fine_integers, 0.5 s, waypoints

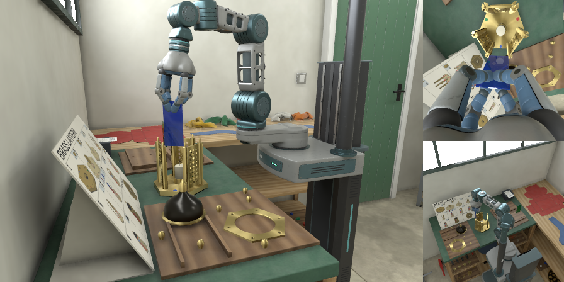R 542 124 282, 16 4 -99, -34 94 -2, 2, tips 0 -11 156, 11 0 156, 0 10 157, -11 0 156. Base. Camera 693 1013 394, -28 -93 -24, -96 30 -1
54172,12414,28165,-5186,29304,108,211,0,-1089,15562,1142,0,15581,0,1022,15664,-1067,0,15640,0,0,0

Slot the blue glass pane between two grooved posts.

54189,12440,27271,-5302,29282,133,0,0,1198,13989,-2261,100,12979,0,-2666,12730,2533,100,12640,5,2,-6
